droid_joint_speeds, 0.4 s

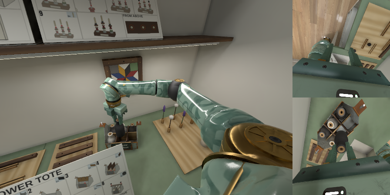R joints 83 39 -82 90 -135 111 -97, 510 -211 1037, 1 0 -100, -93 -36 -1, 28. L joints 76 72 -71 89 -132 113 -128, 451 477 1059, 0 0 -100, 96 -29 0, 50. Torso joints 407. Base. Head -42 34. Camera 110 -59 1463, 62 -55 -56, -67 -74 0

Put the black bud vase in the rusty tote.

[-0.17, -0.04, -0.02, -0.09, -0.04, -0.19, 0.05, 0.80, 0.00, 0.00, 0.00, 0.00, 0.00, 0.00, 0.00, 0.55, 0.000, 0.000, 0.000, 0.000, 0.00, 0.00]
